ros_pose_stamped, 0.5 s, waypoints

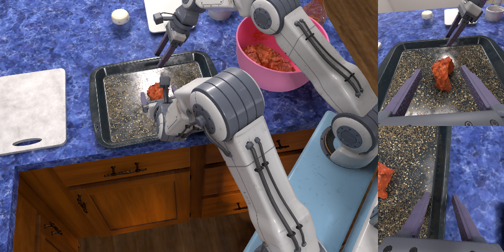R 912 -222 27, 33 37 -87, 74 -67 -1, 46. L 790 -65 89, 64 -56 -53, -66 -75 0, 80. Camera 348 422 905, 31 -45 -83, -82 -57 0
right_pose: {position: {x: 0.9116, y: -0.2218, z: 0.0265}, orientation: {x: -0.884, y: -0.390, z: -0.235, w: 0.107}}
right_gripper: {position: 0.0456}
left_pose: {position: {x: 0.7897, y: -0.0653, z: 0.0888}, orientation: {x: 0.818, y: -0.308, z: 0.455, w: 0.172}}
left_gripper: {position: 0.0800}

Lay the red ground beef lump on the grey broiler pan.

right_pose: {position: {x: 0.8947, y: -0.2407, z: 0.0986}, orientation: {x: -0.884, y: -0.390, z: -0.235, w: 0.106}}
right_gripper: {position: 0.0696}
left_pose: {position: {x: 0.7805, y: -0.0570, z: 0.1477}, orientation: {x: 0.820, y: -0.308, z: 0.452, w: 0.170}}
